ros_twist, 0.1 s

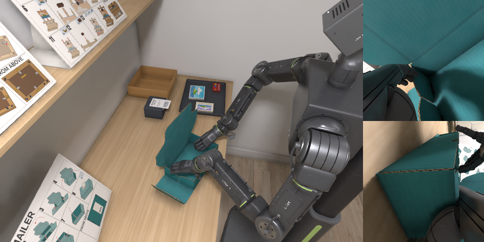R 459 -102 823, 61 -11 -79, 18 98 0, 37, tips 13 13 105, 18 62 105, 3 63 105, -10 63 102, -23 65 92. L 452 117 870, 3 0 -100, -100 1 -3, 81, tips 13 24 96, 18 -102 96, 3 -102 97, -10 -103 94, -24 -99 77. Base. Camera 252 688 1763, 27 -68 -69, -93 -38 1

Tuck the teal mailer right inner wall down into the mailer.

right_twist: {linear: {x: 0.002, y: -0.005, z: 0.026}, angular: {x: 0.00, y: 0.00, z: 0.00}}
right_gripper: {position: 0.045}
right_thumb: {thumb_x: -0.006, thumb_y: -0.016, thumb_z: 0.001}
right_index: {index_x: 0.000, index_y: 0.000, index_z: 0.000}
right_middle: {middle_x: 0.000, middle_y: 0.000, middle_z: 0.000}
right_ring: {ring_x: 0.000, ring_y: 0.000, ring_z: 0.000}
right_little: {little_x: 0.000, little_y: 0.000, little_z: 0.000}
left_twist: {linear: {x: 0.005, y: 0.003, z: -0.004}, angular: {x: 0.00, y: 0.00, z: 0.00}}
left_gripper: {position: 0.081}
left_thumb: {thumb_x: 0.000, thumb_y: 0.000, thumb_z: 0.000}
left_index: {index_x: 0.000, index_y: 0.000, index_z: 0.000}
left_middle: {middle_x: 0.000, middle_y: 0.000, middle_z: 0.000}
left_ring: {ring_x: 0.000, ring_y: 0.000, ring_z: 0.000}
left_little: {little_x: 0.000, little_y: 0.000, little_z: 0.000}
cmd_vel: {linear: {x: 0.000, y: 0.000}, angular: {z: 0.00}}
